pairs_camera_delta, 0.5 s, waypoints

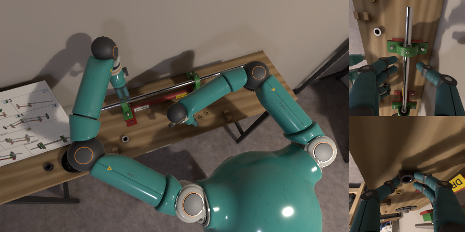R 79 0 905, 30 4 95, -60 -77 22, 28, tips 0 -23 146, 12 22 147, -12 21 146. L -204 -95 768, -1 42 91, -35 -85 39, 40, tips 0 29 145, 12 -28 147, -12 -28 147. Base. Camera 841, 1 -42 -91

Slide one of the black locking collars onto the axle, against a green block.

R: position x=+0 y=+0 z=+1 rotation rx=+0.3 ry=-0.3 rz=+0.2 grip=-19 thumb thumb_x=+0 thumb_y=+9 thumb_z=-3 index index_x=+0 index_y=-8 index_z=-2 middle middle_x=+0 middle_y=-5 middle_z=-2 | L: position x=+0 y=+0 z=+0 grip=+1 thumb thumb_x=+0 thumb_y=+0 thumb_z=+0 index index_x=+0 index_y=+0 index_z=+0 middle middle_x=+0 middle_y=+0 middle_z=+0 | base forward=+0 left=+0 turn_left=+0.0
